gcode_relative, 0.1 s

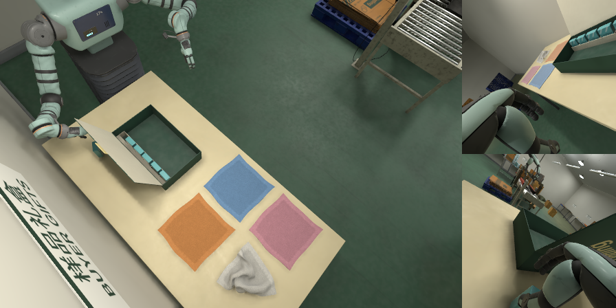R 473 -343 108, -2 19 -98, 56 81 15, 43, tips 13 12 105, 18 67 105, 3 67 105. L 496 243 202, 17 -4 -99, -95 25 -17, 43, tips 13 -11 104, 18 -67 105, 3 -67 105. Base. Camera 1297 -317 1257, -25 33 -91, 68 73 7

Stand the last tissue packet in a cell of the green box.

T1 G91 G1 X8.7 Y-3.2 Z-1.7 A0.8 B-0.9 C1.7 S43.2
T2 G91 G1 X0.3 Y-0.2 Z-0.1 A0.0 B0.0 C0.0 S43.4
